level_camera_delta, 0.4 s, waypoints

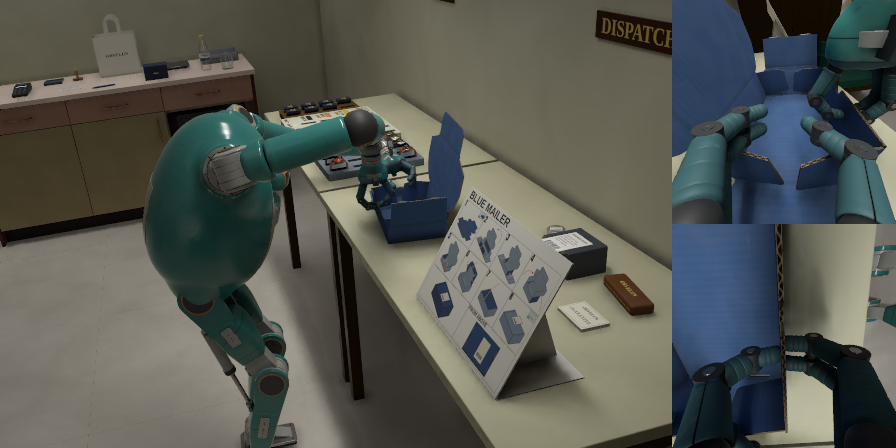R 51 836 1934, 3 100 1, -99 3 -12, 0, tips 0 -10 129, 12 5 130, -12 5 130. L 137 787 2004, 17 22 -96, -98 13 -14, 36, tips 0 27 145, 12 -26 147, -12 -27 147. Base. Camera 879, -4 41 91, 100 9 0

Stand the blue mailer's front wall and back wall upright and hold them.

R500502499500500500500t500517488i500486491m500487491 L499507499500500501499t500500500i500500500m500501500 B500500500
